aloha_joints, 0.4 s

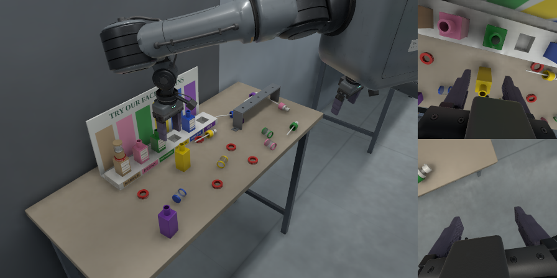R joints -29 10 -7 129 -5 -89 1, 299 -238 933, 19 -6 -98, 25 -96 11, 94. L joints 54 74 -81 103 -67 -16 145, 371 435 952, 1 1 -100, 50 -87 0, 58. Torso joints 578. Base. Camera -517 669 1611, 73 -31 -60, -39 -92 0
[0.940, 1.289, -1.406, 1.806, -1.168, -0.274, 2.539, 0.62, -0.501, 0.180, -0.120, 2.250, -0.080, -1.553, 0.014, 1.00, 0.578, 0.000, 0.000, 0.000]

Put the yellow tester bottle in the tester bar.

[0.873, 1.346, -1.420, 1.957, -1.116, -0.332, 2.629, 0.62, -0.500, 0.181, -0.122, 2.250, -0.080, -1.553, 0.016, 1.00, 0.578, 0.000, 0.000, 0.000]
